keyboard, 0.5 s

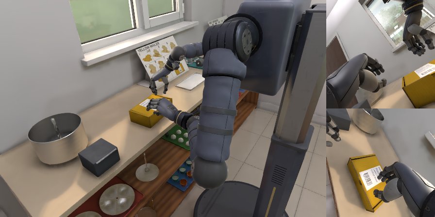R -55 512 1009, 0 100 0, -100 0 -2, 31, tips 15 24 124, 21 70 126, 4 70 126, -13 70 122, -28 71 110. L -80 508 830, -72 47 51, 39 88 -27, 17, tips 14 -31 124, 21 -63 125, 4 -63 125, -12 -63 121, -27 -65 109. Base. Camera 1433, -4 52 85, 100 8 0

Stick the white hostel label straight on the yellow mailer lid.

R> d64 r30 w41
